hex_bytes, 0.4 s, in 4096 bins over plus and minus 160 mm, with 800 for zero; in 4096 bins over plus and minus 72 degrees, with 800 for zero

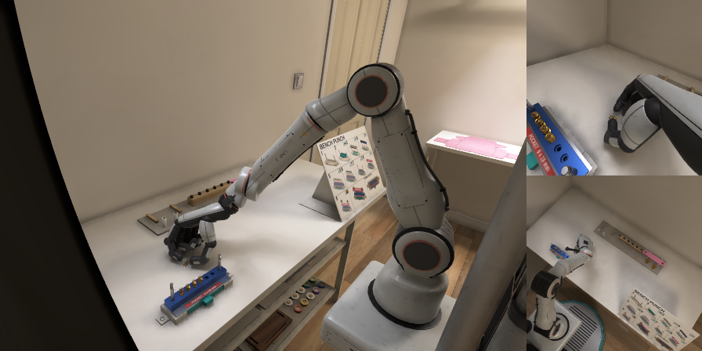R -179 600 703, -14 88 -45, -95 0 30, 9, tips 25 45 154, 25 89 156, 9 62 105, -14 58 93, -31 56 84. Base. Camera 1406, 3 41 91, 100 -7 0

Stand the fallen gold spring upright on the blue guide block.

7DD7F9842800800800EFA800800800800800800800800800800800800800800800800800800
